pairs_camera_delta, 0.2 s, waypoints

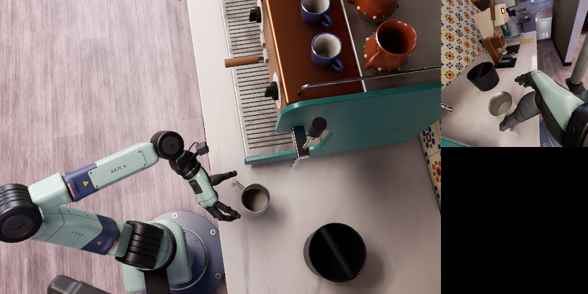R 38 131 1144, 78 15 61, 4 96 -28, 96, tips 15 -12 123, 21 106 124, 4 106 125, -13 107 122, -28 104 102. Camera 1296, -2 -28 -96

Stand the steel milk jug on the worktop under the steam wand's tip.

position x=+3 y=+2 z=+8 rotation rx=+0.1 ry=-0.1 rz=+0.0
